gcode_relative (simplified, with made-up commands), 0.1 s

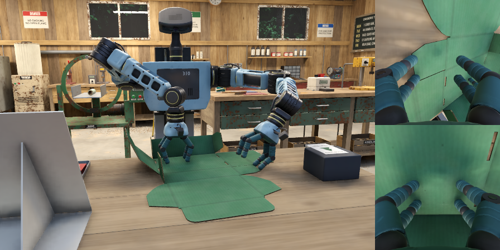R 452 -57 17, 0 0 -100, 9 -100 0, 56, tips 19 -36 131, 19 37 131, -19 37 131, -19 -36 131. L 575 175 38, 6 -60 -80, 7 -80 60, 59, tips 19 37 131, 19 -39 131, -19 -39 131, -19 37 131. Base. Camera 1435 -177 334, -97 16 -20, 17 99 -1

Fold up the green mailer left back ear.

T1 G91 G1 X0.0 Y0.0 Z0.0 A0.0 B0.0 C0.0 S59.4
T2 G91 G1 X0.6 Y-1.9 Z6.6 A0.0 B0.0 C0.0 S57.1
